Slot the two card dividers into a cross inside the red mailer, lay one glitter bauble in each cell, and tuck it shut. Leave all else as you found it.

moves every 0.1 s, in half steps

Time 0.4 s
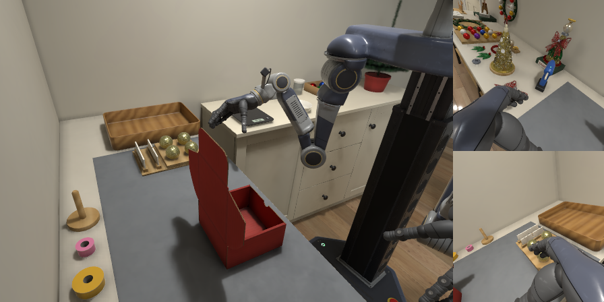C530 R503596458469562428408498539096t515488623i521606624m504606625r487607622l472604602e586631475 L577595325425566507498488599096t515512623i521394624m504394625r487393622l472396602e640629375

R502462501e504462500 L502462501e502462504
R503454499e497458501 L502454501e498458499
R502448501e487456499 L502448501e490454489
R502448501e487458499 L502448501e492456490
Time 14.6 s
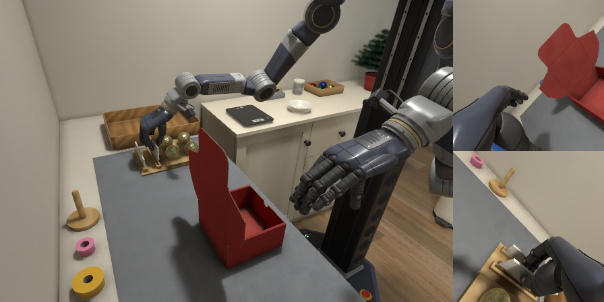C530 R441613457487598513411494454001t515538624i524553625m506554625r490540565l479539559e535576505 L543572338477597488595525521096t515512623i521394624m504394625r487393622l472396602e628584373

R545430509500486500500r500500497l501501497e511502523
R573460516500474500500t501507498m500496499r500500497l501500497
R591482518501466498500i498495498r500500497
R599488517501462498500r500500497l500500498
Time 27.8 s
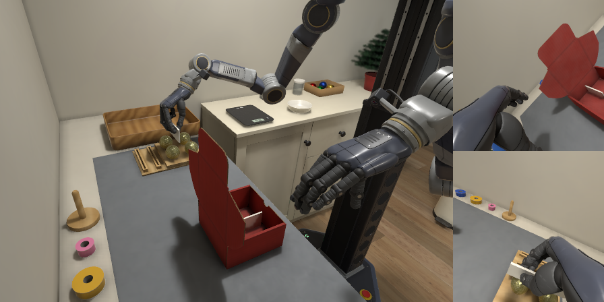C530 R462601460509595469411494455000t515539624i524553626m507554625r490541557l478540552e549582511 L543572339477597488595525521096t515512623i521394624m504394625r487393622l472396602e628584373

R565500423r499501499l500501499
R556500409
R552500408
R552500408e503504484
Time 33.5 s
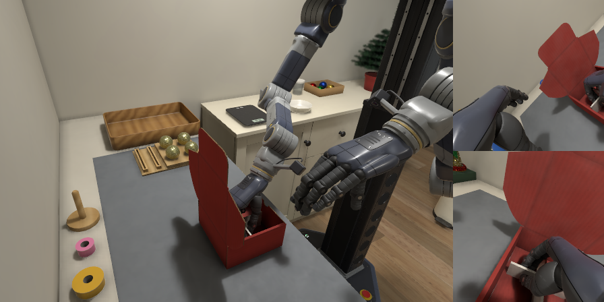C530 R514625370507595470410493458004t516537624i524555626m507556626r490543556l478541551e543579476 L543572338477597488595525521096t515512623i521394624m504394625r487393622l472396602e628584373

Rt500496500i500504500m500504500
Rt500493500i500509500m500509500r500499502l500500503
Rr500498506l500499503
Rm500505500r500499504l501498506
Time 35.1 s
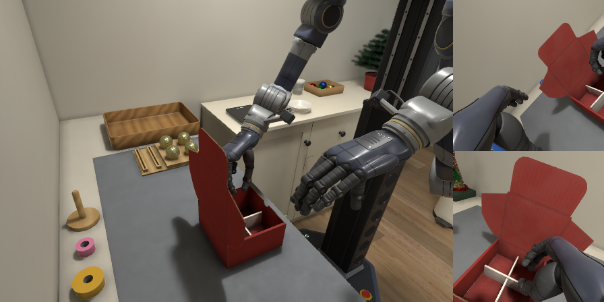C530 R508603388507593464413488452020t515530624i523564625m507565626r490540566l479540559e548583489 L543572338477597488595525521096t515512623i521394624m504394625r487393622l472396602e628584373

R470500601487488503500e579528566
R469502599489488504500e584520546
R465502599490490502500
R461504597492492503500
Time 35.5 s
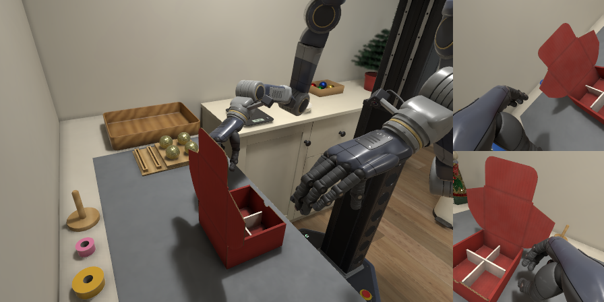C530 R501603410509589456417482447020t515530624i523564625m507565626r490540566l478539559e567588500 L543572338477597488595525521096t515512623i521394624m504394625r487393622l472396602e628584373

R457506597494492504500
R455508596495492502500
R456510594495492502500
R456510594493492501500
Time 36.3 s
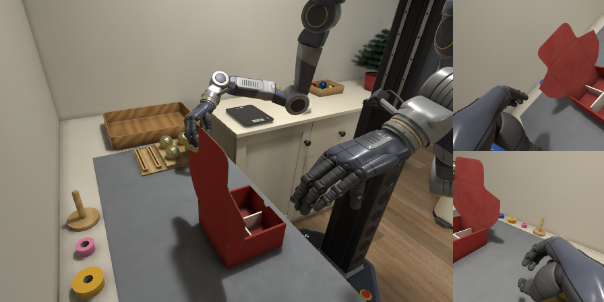C530 R481607451512585448424474440020t515530624i523565625m507565626r490540566l478539559e568588503 L543572338477597488595525521096t515512623i521394624m504394625r487393622l472396602e628584373

R457508592492494503500e457488541
R457508592495492502500
R456508594495492502500
R457508592493494501500
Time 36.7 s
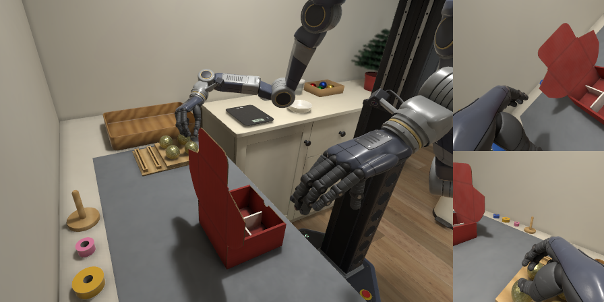C530 R471609471514582444428469438020t515530624i523565625m507565626r490540566l478539559e558585512 L543572338477597488595525521096t515512623i521394624m504394625r487393622l472396602e628584373

R457508592493494501500
R459508589495494502500
R465506576495494502500
R474504558
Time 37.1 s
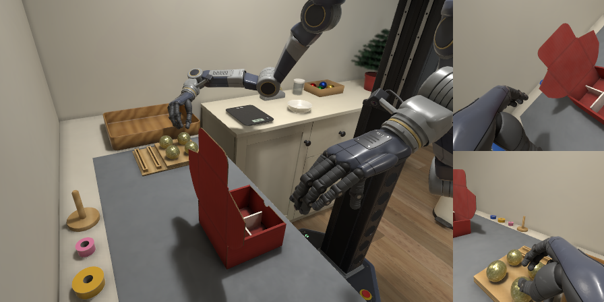C530 R462610489515579441431466436020t515530624i523564625m507565626r490540566l478539559e545577521 L543572339477597488595525521096t515512623i521394624m504394625r487393622l472396602e628584373

R487502531500498500500
hold
R503500499500500500500
hold
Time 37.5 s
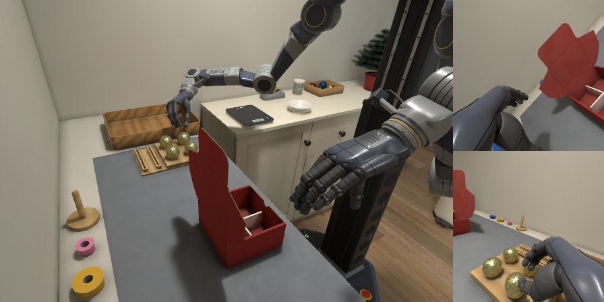C530 R461611491516579441432465436020t515530624i523564625m507565626r490540566l478539559e542575522 L543572339477597488595525521096t515512623i521394624m504394625r487393622l472396602e628584373

hold
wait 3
R504500497
hold
hold
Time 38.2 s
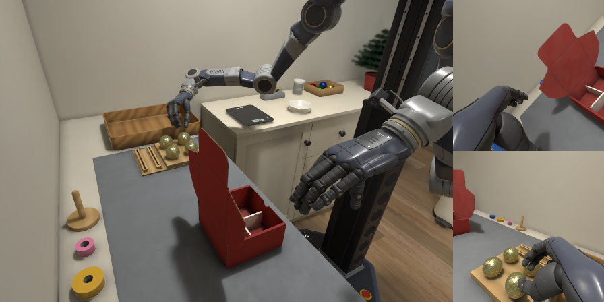C530 R461611491516579441432466436020t515530624i523565625m507565626r490540566l478539559e542575522 L543572339477597488595525521096t515512623i521394624m504394625r487393622l472396602e628584373

hold
Rt499498500i500502501m500499499
Rt499490502i499512503m499491493
Rt499476502i497526502m498481476
Rt500467500i496534499m499481461
Rt501468497i494528496m500490460
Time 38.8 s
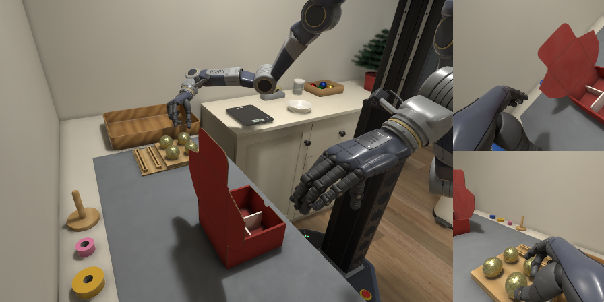C530 R461611491516579441432466436045t514508627i521590628m505546601r490540566l478539559e542575522 L543572339477597488595525521096t515512623i521394624m504394625r487393622l472396602e628584373

Ri494516496m501500477
Rm501500489
Rt500497499m501499496
hold
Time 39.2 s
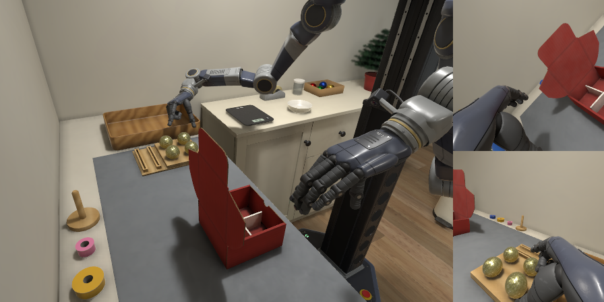C530 R461611491516579441432466436072t515488623i515606624m506544576r490540566l478539559e542575522 L543572339477597488595525521096t515512623i521394624m504394625r487393622l472396602e628584373

R504508497t500513502i500492502
R507528490t500517502i500488502m500500499
R507542486t500515501i500488501
R507540486t500510500i500489500e499500497
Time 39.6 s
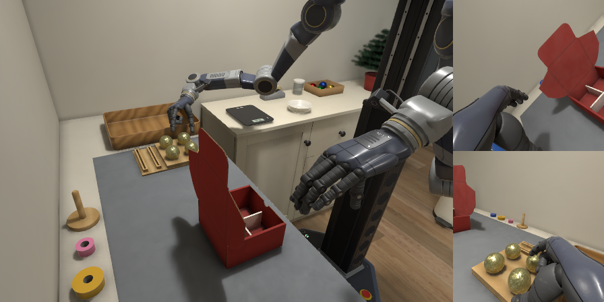C530 R462617489516579441432466436050t516503625i515594626m506543574r490540566l478539559e542576521 L543572339477597488595525521096t515512623i521394624m504394625r487393622l472396602e628584373

R505528489t500502499i500490499
R504512495502500501500t500504500i500496500
Rt500502500
R502498501t500508500i500495500m500500499r500500499l500501499
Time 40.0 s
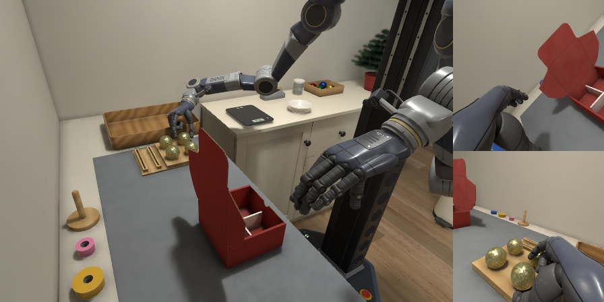C530 R462620488516579441432466435042t516508625i515587625m506543574r490540566l478539559e543576521 L543572339477597488595525521096t515512623i521394624m504394625r487393622l472396602e628584373

Rt500501500i500498500m500501500r500500501l501500500
Rt500502500i500496500r500501500
Rt500497500i500501500m500500501r500500501l500500501
hold
R503496499
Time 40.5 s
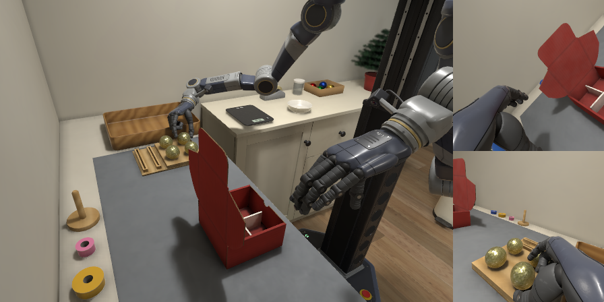C530 R462620488516579441432466435040t515509625i515584625m506544575r490540566l478539560e542575521 L543572339477597488595525521096t515512623i521394624m504394625r487393622l472396602e628584373

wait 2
R502498501
hold
Rt500504500i500496500
Ri500495500
Rt500504500i500495500
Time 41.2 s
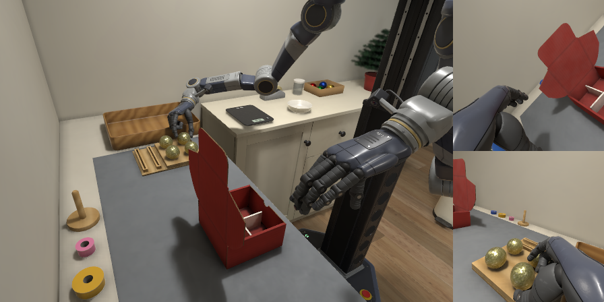C530 R462620488516579441432466435036t515512625i515581625m506544575r490540566l478539560e542575521 L543572339477597488595525521096t515512623i521394624m504394625r487393622l472396602e628584373

Rt500504500i500495500
Ri500495500
Rt500503500i500495500
Rt500504500i500495500
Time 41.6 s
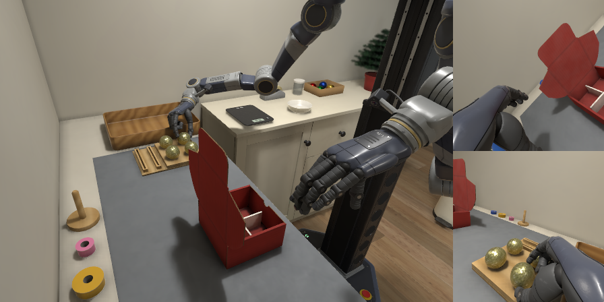C530 R462620488516579441432466435030t515515625i515575625m506544575r490540566l478539560e542575521 L543572339477597488595525521096t515512623i521394624m504394625r487393622l472396602e628584373

Rt500504500i499500500
Rt500502500i500498500r500500499
Rt500505499i501494499m500500497r500500497l501500498
R503494499i501493499
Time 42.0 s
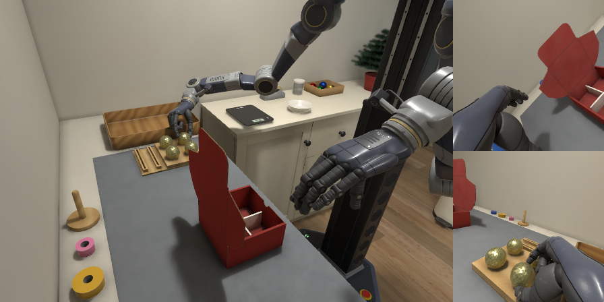C530 R462620488516579441432466435028t515516625i515575626m506544575r490540566l478539560e542575521 L543572339477597488595525521096t515512623i521394624m504394625r487393622l472396602e628584373

R501464498t500506499i501492499m500500497r500500497l501500497
R504432495i500493499m500500497r500500497
R517426470503498504500i500494499m500500497r500500497l500500498
R533438443507496508500m500500497l500500498
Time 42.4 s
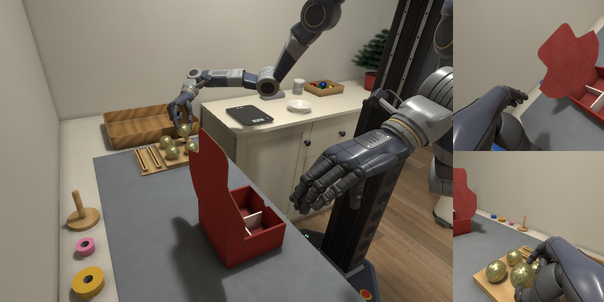C530 R463609485515580442432466435027t515516624i515573625m506544570r490540562l479539556e546577521 L543572339477597488595525521096t515512623i521394624m504394625r487393622l472396602e628584373

R541460420512494512500
R548480408514494513500m500500498r500501498l500501498
R550490402514494513500
R549492404514494513500e542522469
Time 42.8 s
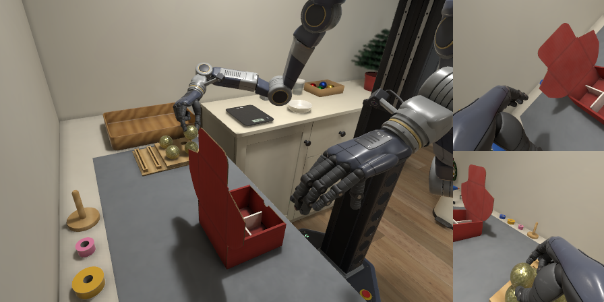C530 R473604466510587451438467429027t515516624i515573625m506544567r490541559l478540554e556584512 L543572338477597488595525521096t515512623i521394624m504394625r487393622l472396602e628584373

R549492406514494513500
R550492407514494513500
R551492405514494513500
R551492405514494513500
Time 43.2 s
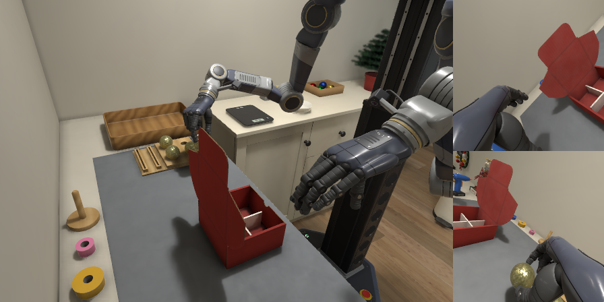C530 R482603448503592460444469423027t515516624i515573625m506544567r490541559l478540554e564587506 L543572338477597488595525521096t515512623i521394624m504394625r487393622l472396602e628584373

R550492407514494513500
R549494406514494513500
R547494405514494513500
R545494404514494513500
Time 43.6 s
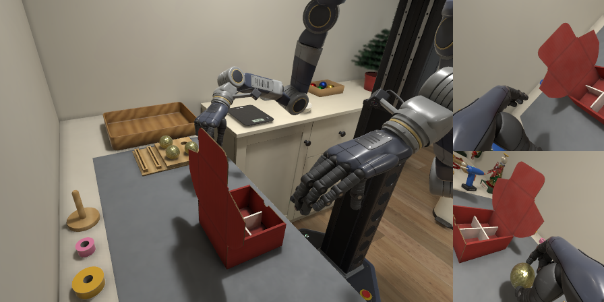C530 R493601425495596472452473417027t515516624i515573625m507544567r490541559l478540554e566588502 L543572338477597488595525521096t515512623i521394624m504394625r487393622l472396602e628584373

R540496404515494514500e447488499
R535498401515494514500
R531500401515494514500
R530500399514494513500
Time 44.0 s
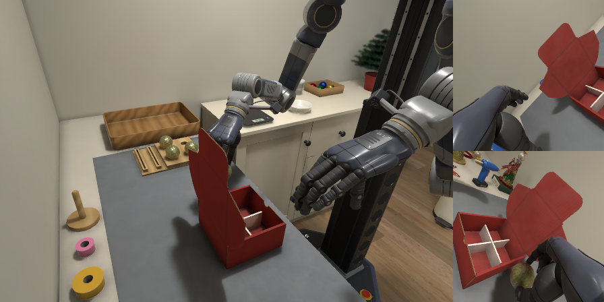C530 R501601403485598483459479411027t515516624i515573625m507544567r490541559l478540554e551585499 L543572338477597488595525521096t515512623i521394624m504394625r487393622l472396602e628584373

R528498398514496513500
R528498398515496514500
R525500399515494514500
R523502402514494513500
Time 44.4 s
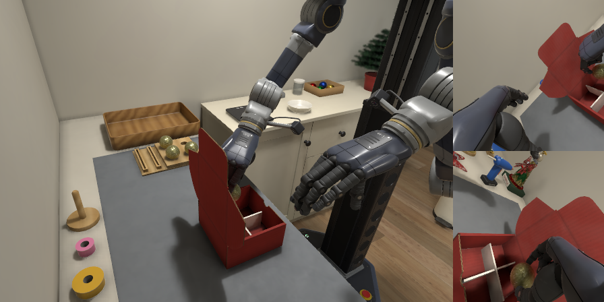C530 R506601380475597494464486408027t515516624i515573625m506544567r490541559l478540554e536576482 L543572338477597488595525521096t515512623i521394624m504394625r487393622l472396602e628584373

R516502417509496509500
R508504435505498507500
R501504467e488478465
R501500494
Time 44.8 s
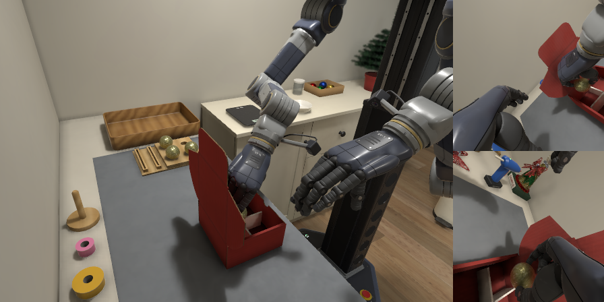C530 R508602365470595499467489406027t515516624i515573625m506544567r490541559l478540554e532569468 L543573338477597488595525521096t515512623i521394624m504394625r487393622l472396602e628584373

hold
hold
hold
hold
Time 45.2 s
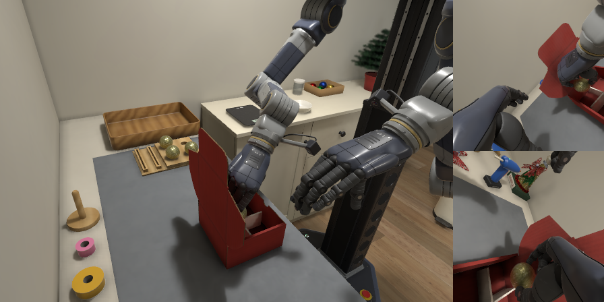C530 R508602366470595499467488406027t515516624i515573625m506544567r490541559l478540554e531569468 L543572338477597488595525521096t515512623i521394624m504394625r487393622l472396602e628584373

R500500504
R499502506
hold
hold
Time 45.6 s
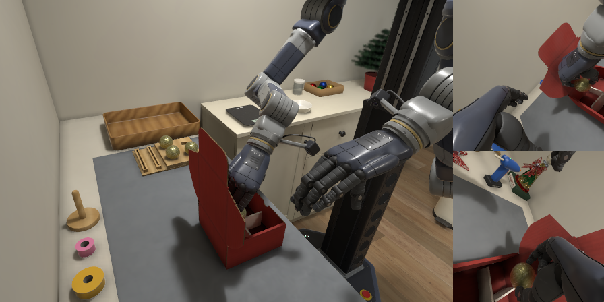C530 R508602366470595499467488406027t515516624i515573625m506544567r490541559l478540554e532569469 L543572338477597488595525521096t515512623i521394624m504394625r487393622l472396602e628584373

Rt499506499i501494499r500501500
hold
R498514499
R491542496
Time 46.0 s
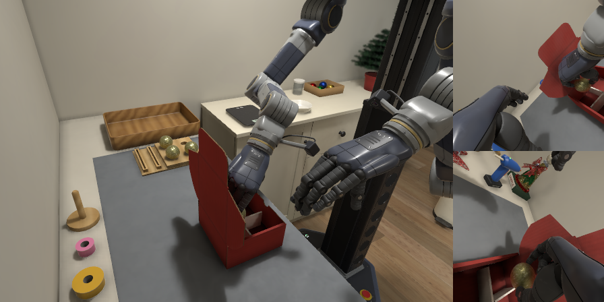C530 R508604366470595499467488406028t514516624i515573625m506544567r490542559l478540554e532569469 L543572338477597488595525521096t515512623i521394624m504394625r487393622l472396602e628584373

R487560494501500498500
R489562495
R493550496
R496536500
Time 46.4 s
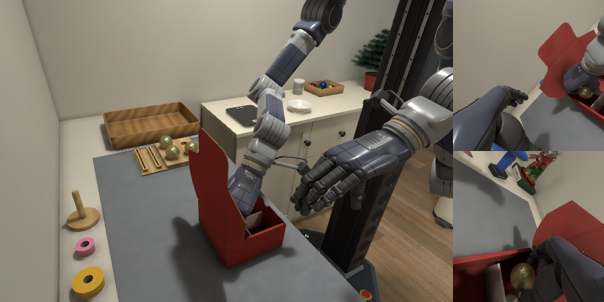C530 R505617364471596500467489406028t514516624i515573625m506544567r490542559l478540554e534570468 L543572338477597488595525521096t515512623i521394624m504394625r487393622l472396602e628584373

R499526502
R501526503
R501520503t501507499
hold
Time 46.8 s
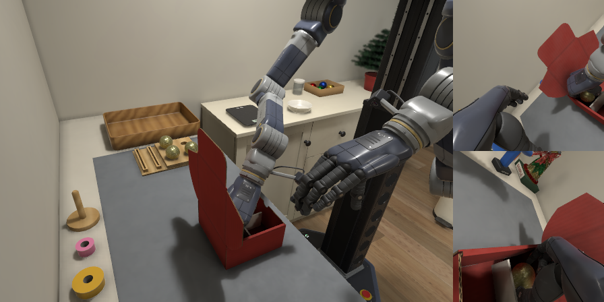C530 R505622364471596499467489406028t514516624i515573625m506544567r490542559l478540554e535571467 L543572338477597488595525521096t515512623i521394624m504394625r487393622l472396602e628584373

R501500503
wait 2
Rt500503500i500497500
Rt500499500i500499500
Rt500498500i500501500
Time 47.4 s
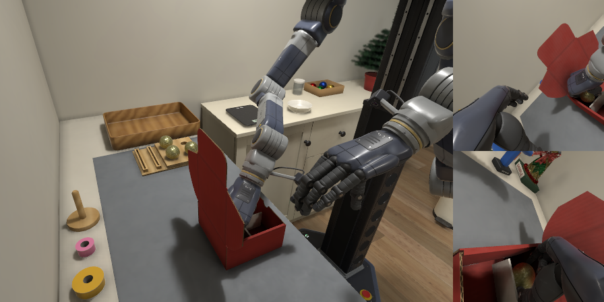C530 R505623364471596499467489406029t514515624i515574626m506544567r490542559l478540554e535571467 L543572338477597488595525521096t515512623i521394624m504394625r487393622l472396602e628584373

Rt500498500i500502500
hold
Rt500499500
R501478503t500501500i500501500
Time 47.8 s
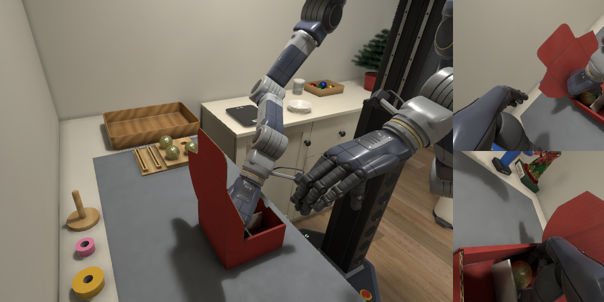C530 R505622364471596499467489406031t514514624i515576626m506544567r490542559l478540554e535571467 L543572338477597488595525521096t515512623i521394624m504394625r487393622l472396602e628584373

R503444504i500502500m500500502r500500502l500500502
R509420513i500502500m500500505l500500503e483492512
R519414529498500499500t501501500m500500506l500500503e485498522
R516432554495502496500i500501500r500500502
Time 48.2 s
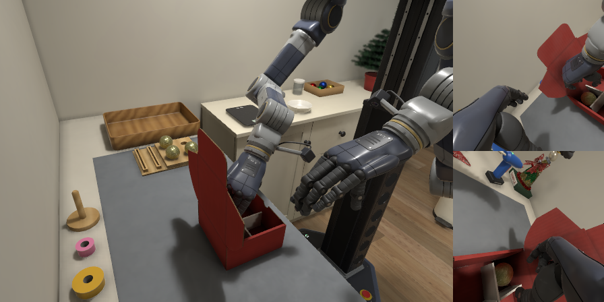C530 R508605368471596498467488407031t515515624i515578625m506543572r490542561l478540557e533571470 L543572338477597489595525521096t515512623i521394624m504394625r487393622l472396602e628584373

R501466585492504489500l500500502
R488490606487506485500m500500501r500500502
R484496610486506484500m500500501r500500502
R482498609486506487500
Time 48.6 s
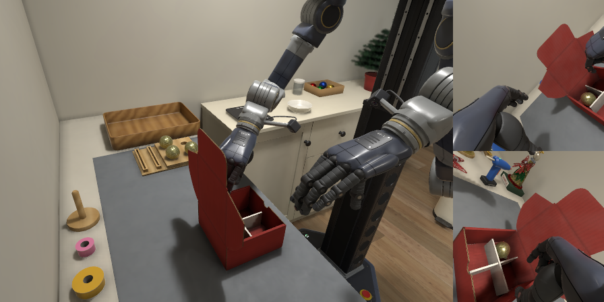C530 R505603390481598489461483409031t515515624i515578625m506544574r490541564l478540558e540580489 L543572338477597488595525521096t515512623i521394624m504394625r487393622l472396602e628584373

R481500607486506487500r500500502l501499501
R477502605487506485500r500499501e576526555
R471504604489506486500r500499501e572518540
R463508602488506488500r500499501l500500501e565514523
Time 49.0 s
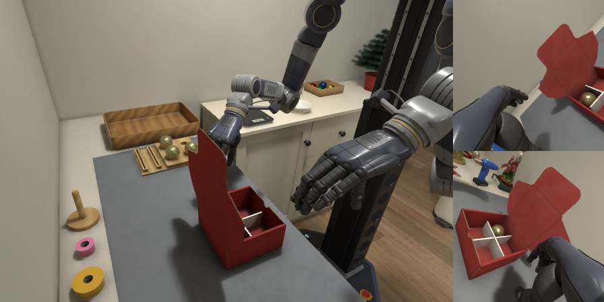C530 R500603412490598480455478413031t515515624i515578625m506544574r490541565l479539559e558586501 L543572338477597488595525521096t515512623i521394624m504394625r487393622l472396602e628583373

R458510600488504488500
R454510598490504488500
R452512597490506488500
R453512595488506488500
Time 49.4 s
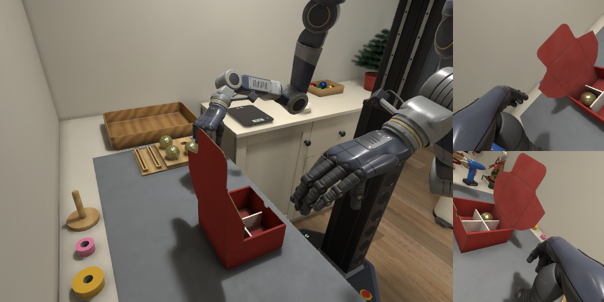C530 R490606433498596472450475417031t515515624i515578625m506544574r490540566l479539560e566588503 L543572338477597488595525521096t515512623i521394624m504394625r487393622l472396602e628584373

R455510596488504488500
R454510598490504488500
R452510597490504488500
R453510595490506488500
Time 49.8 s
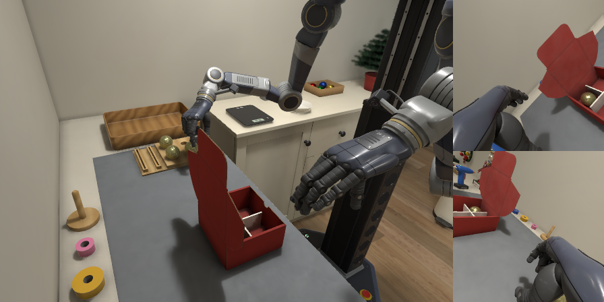C530 R479608454505593464445472421031t515515624i515578625m506544574r490540566l479539560e562587508 L543572338477597488595525521096t515512623i521394624m504394625r487393622l472396602e628584373

R453510595490506488500e460482541
R458510586490504488500
R467508573492504489500
R479504548
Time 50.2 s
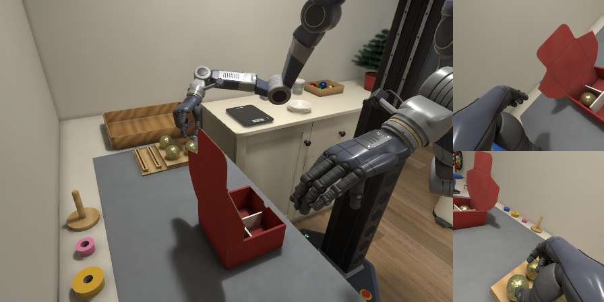C530 R471610469511590457441472425031t515515624i515578625m506544574r490540566l479539560e554583515 L543572339477597488595525521096t515512623i521394624m504394625r487393622l472396602e628584373

R492500521498502499500
hold
hold
hold
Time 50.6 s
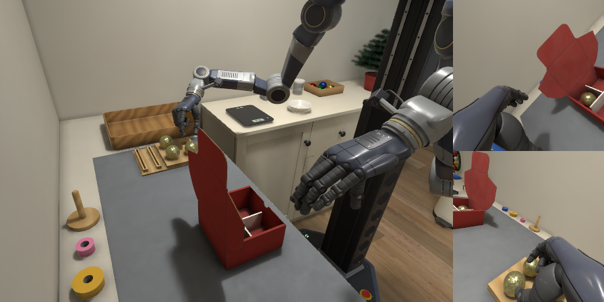C530 R470610472511589456440471426031t515515624i515578625m506544574r490540566l479539560e553582516 L543572338477597488595525521096t515512623i521394624m504394625r487393622l472396602e628584373

hold
hold
R504500497
hold
hold
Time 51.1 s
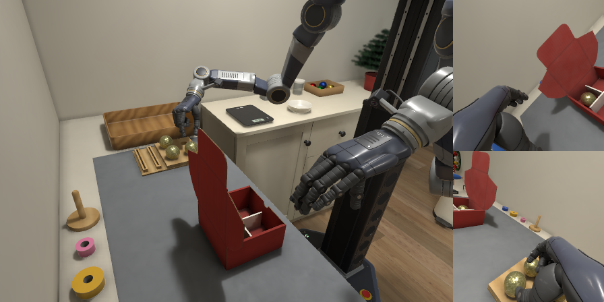C530 R470610472511589456440471426031t515515624i515578625m506544574r490540566l479539560e554582516 L543572338477597488595525521096t515512623i521394624m504394625r487393622l472396602e628584373

hold
R502520496501500498500t500494500i500506500
R504542491
R505546489
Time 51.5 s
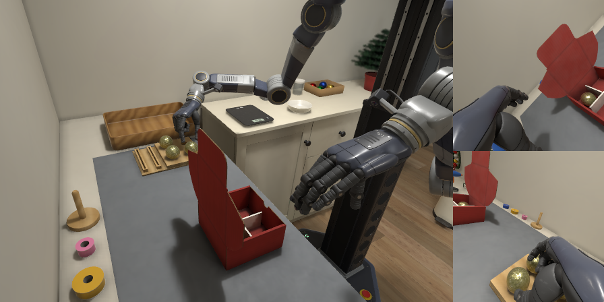C530 R471616470512589457440472425038t515511624i515583626m506544574r490540566l479539560e554583515 L543572338477597488595525521096t515512623i521394624m504394625r487393622l472396602e628584373

R504538491
R504522495
hold
hold
hold
